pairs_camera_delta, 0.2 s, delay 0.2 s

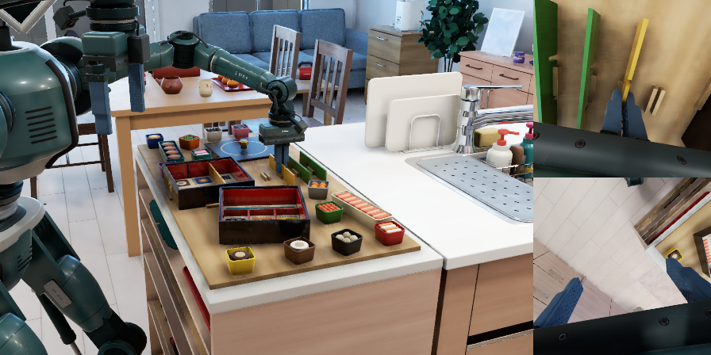R -210 -92 862, 0 93 37, 18 -36 92, 110. L 39 -27 1576, 0 93 36, -94 12 -32, 4. Base. Camera 590, 0 -93 -37

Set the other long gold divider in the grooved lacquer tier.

R: position x=+0 y=+0 z=+0 | L: position x=-1 y=-8 z=-4 rotation rx=+0.0 ry=-0.1 rz=+0.2 grip=-4 | base forward=+0 left=+0 turn_left=+0.0
